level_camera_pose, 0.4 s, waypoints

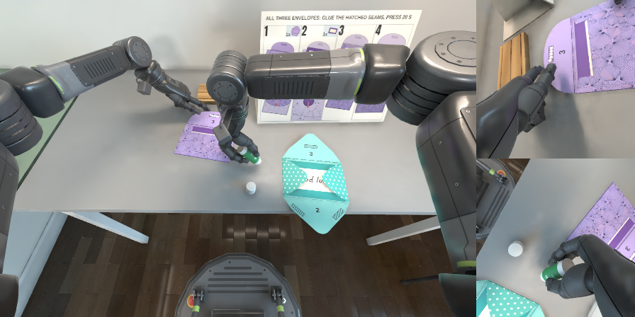R 36 433 283, 67 74 -9, -73 67 11, 16, tips 15 36 125, 24 68 125, 5 67 124, -19 138 104, -36 119 90. L -201 489 482, -20 98 -7, -93 -21 -29, 0, tips 56 -104 74, 27 -144 96, 5 -40 64, -10 -37 59, -29 -36 55. Base. Head 0 49. Camera 493, 0 85 53, 100 0 0
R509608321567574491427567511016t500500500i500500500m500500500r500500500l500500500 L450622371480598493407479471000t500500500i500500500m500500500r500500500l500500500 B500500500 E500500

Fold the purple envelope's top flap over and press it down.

R509609320568573491428568510001t503520493i498490496m501491497r501501499 L449620368480598494407479471000t501501500i500501501r500501500
